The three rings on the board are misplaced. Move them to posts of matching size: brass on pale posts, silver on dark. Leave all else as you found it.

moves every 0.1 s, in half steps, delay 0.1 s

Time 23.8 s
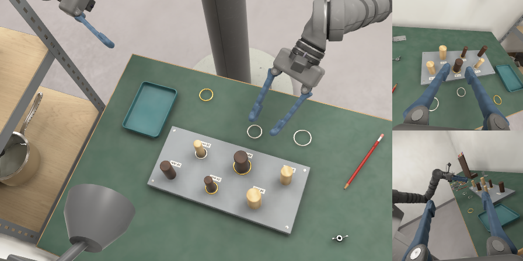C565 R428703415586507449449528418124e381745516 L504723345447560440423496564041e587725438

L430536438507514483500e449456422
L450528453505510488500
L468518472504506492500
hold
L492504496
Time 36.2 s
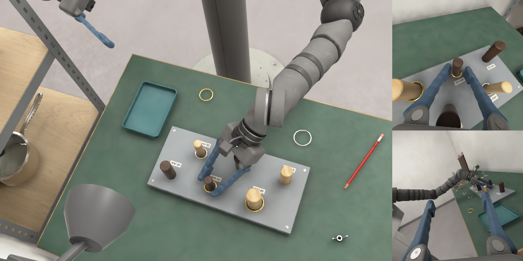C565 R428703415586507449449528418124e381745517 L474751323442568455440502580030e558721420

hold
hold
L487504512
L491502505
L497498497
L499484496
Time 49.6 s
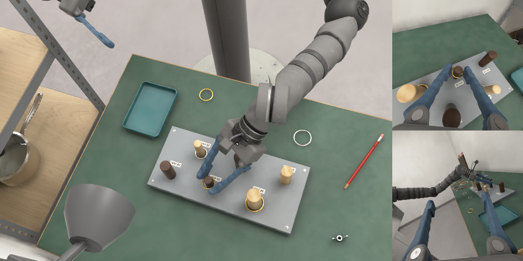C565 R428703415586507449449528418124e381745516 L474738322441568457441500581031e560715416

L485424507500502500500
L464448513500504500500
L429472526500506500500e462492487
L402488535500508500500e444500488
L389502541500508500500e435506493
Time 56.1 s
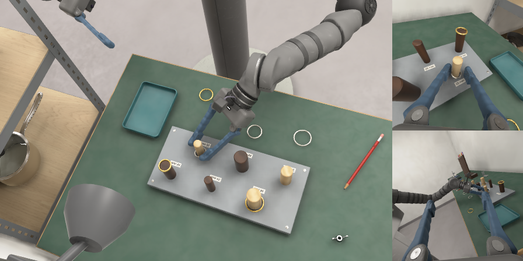C565 R428703415586507449449528418124e381745516 L467750346435558451442503582035e569731432

L492506509507502502491
hold
L491506511
hold
L489506512503502501500
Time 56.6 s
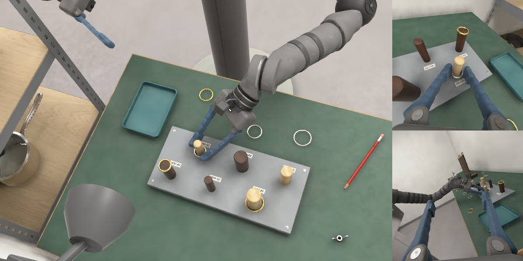C565 R428703414586507449449528418124e381745516 L467751345434559453442501581031e569731432

hold
L491506511
L497504503
L503498495
L503484495
L502466493500500500500
R500500500 L501438496
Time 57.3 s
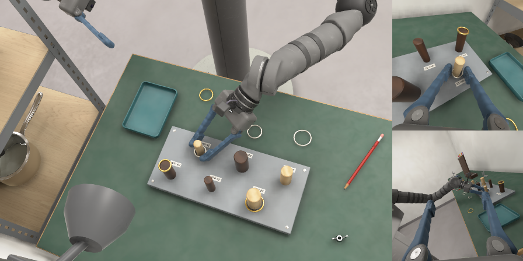C565 R428703415586507449449528418124e381745516 L467749345434559454443499582031e570729431

L500418500
L500406500
L501404497e504460465
L504424486
L509448470
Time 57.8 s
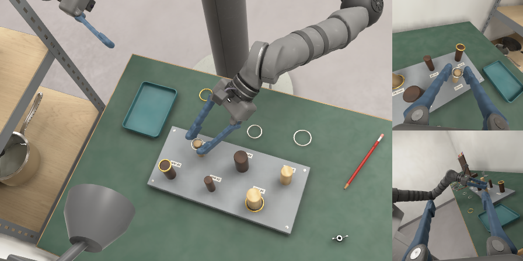C565 R428703415586507449449528418124e381745516 L467732344434559453442500582031e571722425

L518472438
L525486413
L530500401
L528512408
L522520428
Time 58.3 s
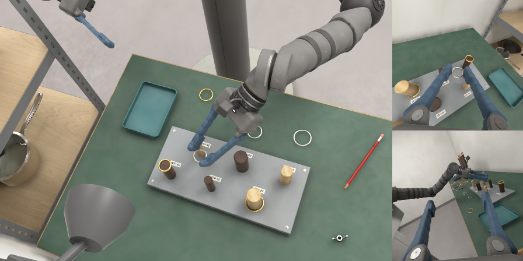C565 R428703415586507449449528418124e381745516 L471728330433559454443499582031e567715418

L515522454
L507516477
L503508491
hold
hold
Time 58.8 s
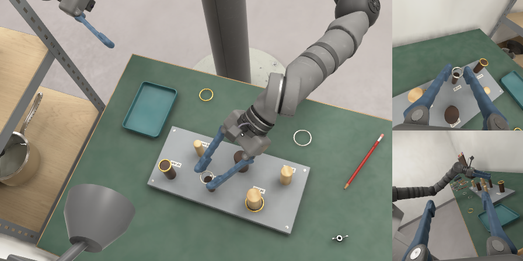C565 R428703415586507449449528418124e381745516 L474731322434559454442500582031e565714417

hold
L500510500497500499500
L501518502497500497500
L501526502
L501526502
L500530500
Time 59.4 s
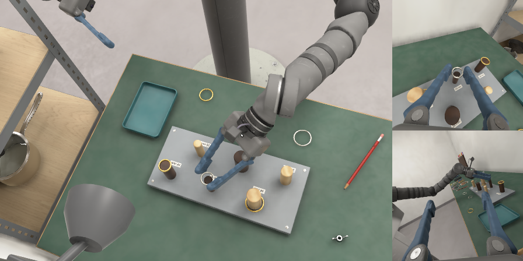C565 R428703415586507449449528418124e381745516 L474734322434559453443502582031e565716418

L500532500
L500544500
L500554500e488528516
L500562500
L500558500
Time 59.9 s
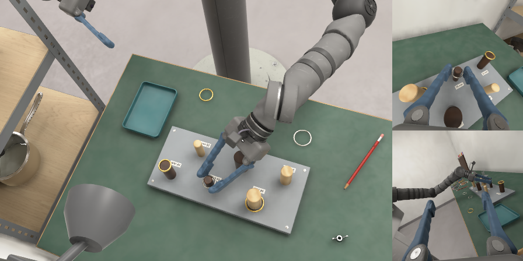C565 R428703415586507449449528418124e381745516 L474743322435559453443502582031e563720420

L500544500
L500528500500500500511
L500514500
hold
hold
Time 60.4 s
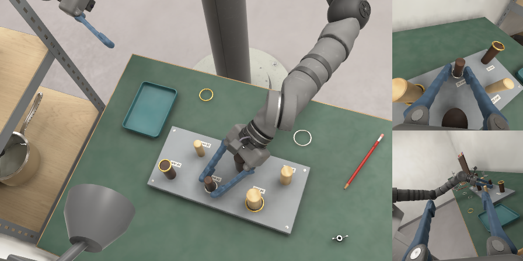C565 R428703415586507449449528418124e381745516 L474750322434559453443502582042e562722422

hold
hold
L500484500
L500464500
L500436500
L500418500
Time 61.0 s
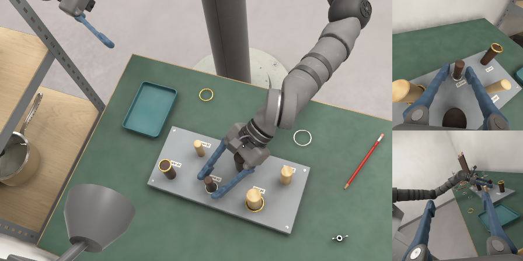C565 R428703415586507449449528418124e381745516 L474745322435559453443502582042e563721421

L500406500
L496412501
L485430505
L464452513
L431472526499502503500e464502490
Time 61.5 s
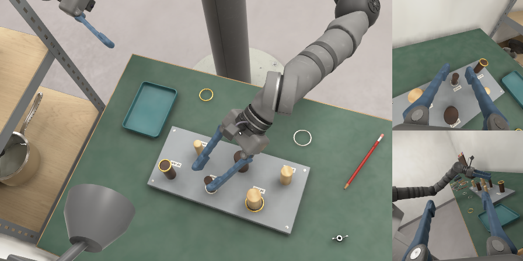C565 R428703415586507449449528418124e381745516 L471728323435559453443502582042e565713416

L402484535499502504500e445512492
L389498541e436518495
L394510537501502504500
L419518529
L446522521
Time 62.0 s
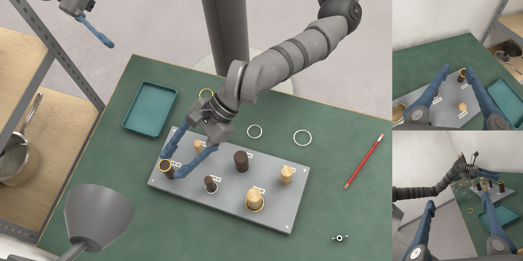C565 R428703415586507449449528418124e381745516 L451728330432558454444500583042e553716415

L472516511
hold
L498502501498500501500
hold
L502500499
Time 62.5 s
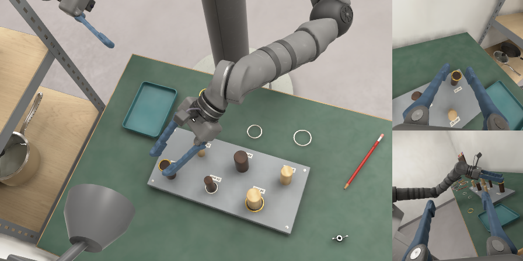C565 R428703415586507449449528418124e381745516 L448731331432557454444500583042e551717416

hold
L500506500
L500518500
L498526501
L498528501
L500522500
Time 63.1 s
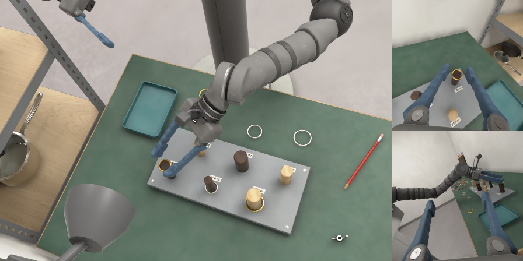C565 R428703415586507449449528418124e381745516 L448733331432557454444500583042e551719417

hold
hold
hold
L500500500502500499483
hold
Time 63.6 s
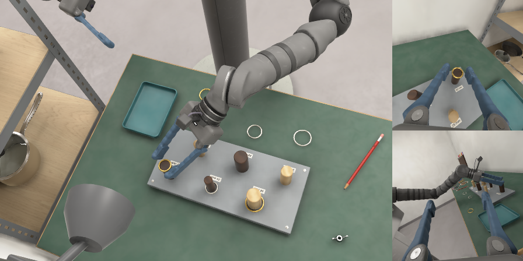C565 R428703415586507449449528418124e381745516 L448735331432557454444500583042e551720417

hold
hold
hold
hold
L500488500
L500466500
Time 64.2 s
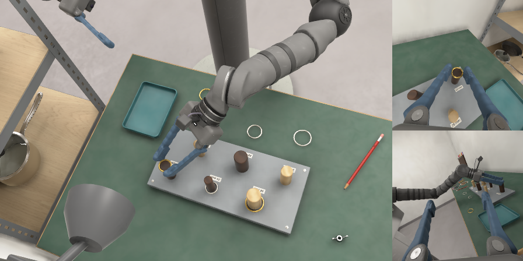C565 R428703415586507449449528418124e381745516 L448735331432558454444500583031e551719417

L506452505
L516454512
L537468526
L562482546
L580496557500502500500e583524537
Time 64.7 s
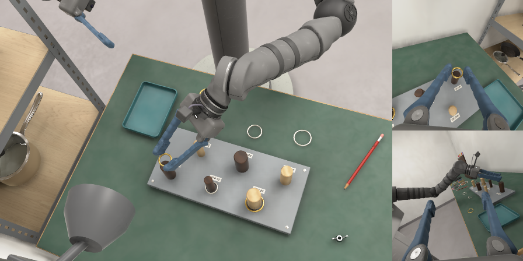C565 R428703415586507449449528418124e381745516 L453727335433558454444500583031e557717417

L583508558
L570518550
L549524535
L527520521
hold
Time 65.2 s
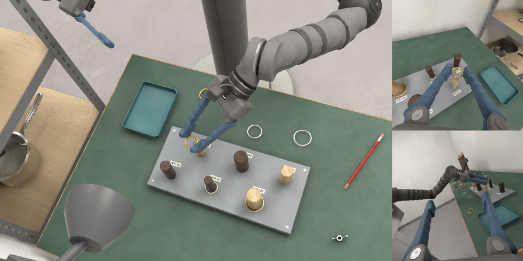C565 R428703415586507449449528418124e381745516 L466730344432557454444500583031e571722425

hold
hold
hold
L502512499
L503522501
L503528501
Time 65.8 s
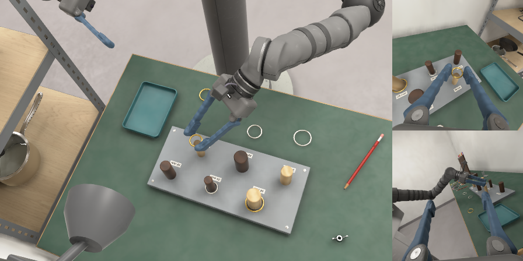C565 R428703415586507449449528418124e381745516 L467732345432558454444500583031e571723426

L501528502
L500528500
L500532500
L500544500
L500556500
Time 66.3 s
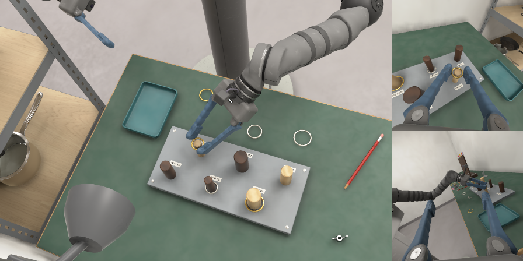C565 R428703415586507449449528418124e381745516 L467738345432558455444500583031e571726428

L500560500
L500558500
L500544500
L500530500500500500511
L500516500
